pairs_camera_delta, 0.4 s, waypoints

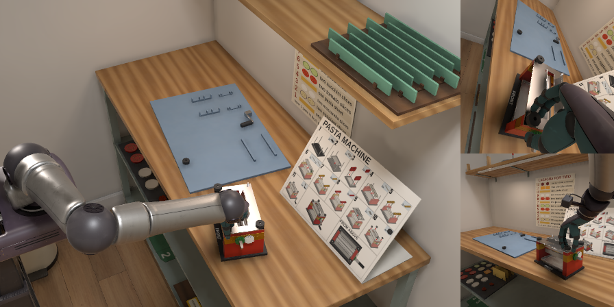R -6 209 1533, 1 76 65, 8 -65 76, 32, tips 14 22 125, 24 71 125, 6 68 125, -10 40 61, -22 40 56. Base. Camera 1290, -1 -76 -65

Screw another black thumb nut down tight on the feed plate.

position x=-2 y=-1 z=+2 rotation rx=-0.8 ry=-43.8 rz=-37.0 grip=+2 thumb thumb_x=+0 thumb_y=+0 thumb_z=+0 index index_x=+0 index_y=+0 index_z=+0 middle middle_x=+1 middle_y=+5 middle_z=+0 ring ring_x=+0 ring_y=+0 ring_z=+4 little little_x=+0 little_y=+0 little_z=+2 | base forward=+0 left=+1 turn_left=+0.0
